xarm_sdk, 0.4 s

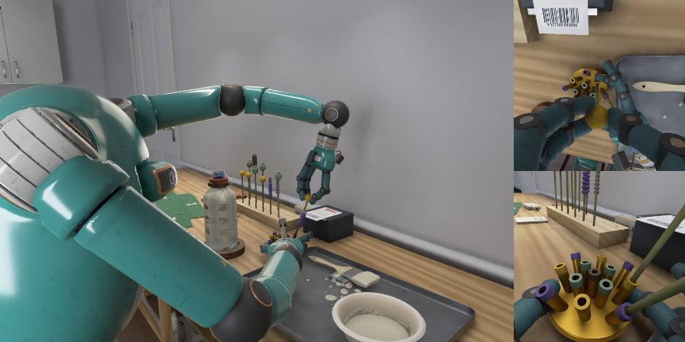R 477 217 33, 26 94 -22, 96 -23 14, 83, tips 0 -47 147, 12 76 146, -12 30 147. L 542 193 168, -25 12 -96, 34 -92 -20, 9, tips 0 14 144, 12 -12 146, -12 -13 146. Base. Camera 211 -711 447, 20 96 -21, 98 -21 -3
right.set_servo_cartesian([476.6, 217.1, 33.2, 147.8, -75.2, 108.0])
right.set_gripper_position(558)
right.move_thumb(0.0, -47.1, 146.7)
right.move_index(11.5, 75.8, 145.6)
right.move_middle(-11.5, 30.0, 147.4)
left.set_servo_cartesian([542.2, 193.4, 168.0, -168.0, 10.9, 22.7])
left.set_gripper_position(62)
left.move_thumb(0.0, 14.0, 144.1)
left.move_index(11.5, -12.0, 145.7)
left.move_middle(-11.5, -12.7, 146.0)
base.move(0.0, 0.0, 0.0)

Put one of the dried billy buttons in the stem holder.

right.set_servo_cartesian([478.1, 216.4, 30.8, 148.1, -74.9, 107.5])
right.set_gripper_position(455)
right.move_thumb(0.0, -40.4, 146.9)
right.move_index(11.5, 75.9, 145.5)
right.move_middle(-11.5, 16.2, 143.5)
left.set_servo_cartesian([540.0, 195.9, 159.5, -167.9, 11.1, 22.8])
left.set_gripper_position(0)
left.move_thumb(0.0, -11.9, 131.2)
left.move_index(11.5, 8.3, 137.0)
left.move_middle(-11.5, 8.9, 136.4)
